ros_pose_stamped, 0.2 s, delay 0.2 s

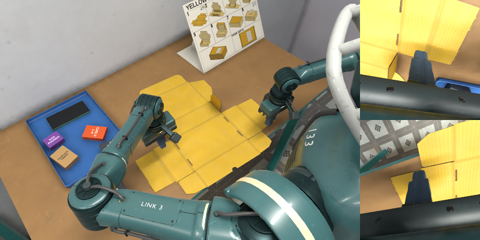R 363 -202 69, 2 1 -100, 0 100 1, 0. L 478 176 99, 2 -14 -99, 1 99 -14, 0. Base. Camera 3 415 879, 52 -34 -78, -55 -83 -1
right_pose: {position: {x: 0.3627, y: -0.2021, z: 0.0695}, orientation: {x: -0.002, y: 1.000, z: 0.004, w: 0.009}}
right_gripper: {position: 0.0000}
left_pose: {position: {x: 0.4778, y: 0.1757, z: 0.0987}, orientation: {x: 0.002, y: 0.998, z: -0.068, w: 0.008}}
left_gripper: {position: 0.0000}
base: {forward: 0.0000, left: 0.0000, turn_left: 0.000}

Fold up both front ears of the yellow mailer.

right_pose: {position: {x: 0.3535, y: -0.2031, z: 0.0655}, orientation: {x: -0.001, y: 1.000, z: 0.001, w: 0.011}}
right_gripper: {position: 0.0003}
left_pose: {position: {x: 0.3938, y: 0.2025, z: 0.0835}, orientation: {x: 0.006, y: 1.000, z: -0.014, w: 0.003}}
left_gripper: {position: 0.0004}
